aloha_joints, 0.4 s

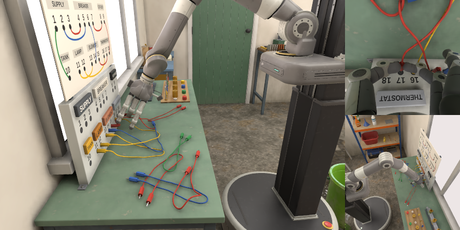R joints 12 53 8 96 -35 1 -61, 768 -47 54, 51 3 -86, 4 100 6, 4, tips 0 -16 158, 30 98 174, 0 12 161, -30 99 175. Torso joints 819. Camera 623 925 479, -5 -91 -41, -100 7 -4
[0.205, 0.927, 0.140, 1.680, -0.607, 0.011, -1.059, 0.03, 0.000, -0.016, 0.158, 0.030, 0.098, 0.174, 0.000, 0.012, 0.161, -0.030, 0.099, 0.175, 0.819]

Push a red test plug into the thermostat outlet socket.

[0.210, 0.941, 0.148, 1.655, -0.605, 0.020, -1.057, 0.00, 0.000, 0.004, 0.146, 0.030, 0.094, 0.176, 0.000, -0.019, 0.137, -0.030, 0.095, 0.176, 0.819]
